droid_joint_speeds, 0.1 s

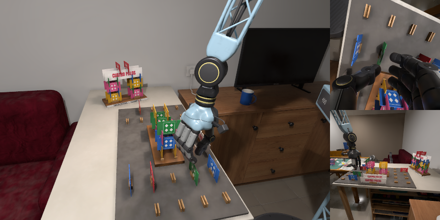R joints -19 33 -2 128 21 14 -51, 557 176 126, 7 10 -99, 66 74 12, 16, tips 0 -21 176, 30 18 178, 0 18 178, -30 19 178. Torso joints 630. Base. Camera 471 686 552, 31 -82 -47, -93 -36 2

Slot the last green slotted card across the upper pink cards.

[-0.07, 0.16, -0.05, 0.00, 0.30, -0.15, 0.42, 0.90, 0.000, 0.000, 0.000, 0.000, 0.000, 0.000, 0.000, 0.000, 0.000, 0.000, 0.000, 0.000, 0.000, 0.000, 0.000, 0.00]
